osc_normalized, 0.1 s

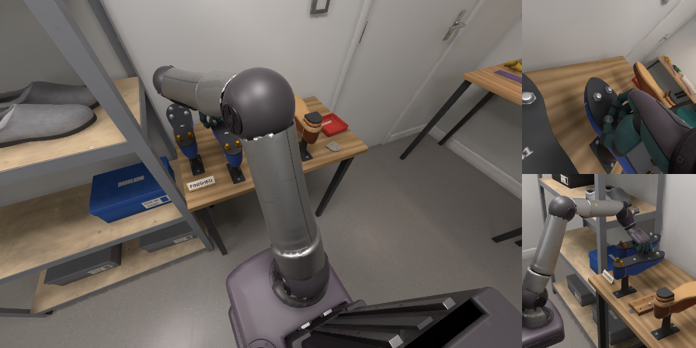R 605 43 170, 0 0 -100, 39 -92 0, 5, tips 18 33 106, 19 61 108, 7 45 63, -10 43 56, -22 42 51. Base. Camera 12 124 626, 56 -25 -79, -40 -91 0

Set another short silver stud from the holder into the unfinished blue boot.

[0.004, 0.001, -0.006, 0.000, 0.003, 0.158, 0.90, 0.000, -0.019, 0.006, -0.003, 0.022, 0.009, 0.000, 0.000, 0.000, 0.000, 0.000, 0.000, 0.000, 0.000, 0.000, 0.000, 0.000, 0.000]
